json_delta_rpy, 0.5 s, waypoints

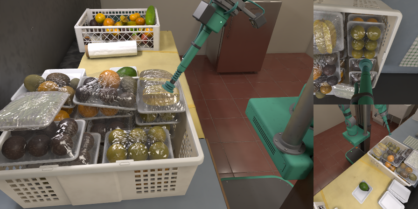R -65 542 321, -13 52 -84, -96 -27 -2, 40. Camera -516 597 623, 79 -5 -61, -6 -100 0

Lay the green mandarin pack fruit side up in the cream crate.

{"arm": {"position": {"x": 1.4, "y": -6.8, "z": 4.4}, "rotation": {"roll": 0.5, "pitch": -0.1, "yaw": 0.0}}}
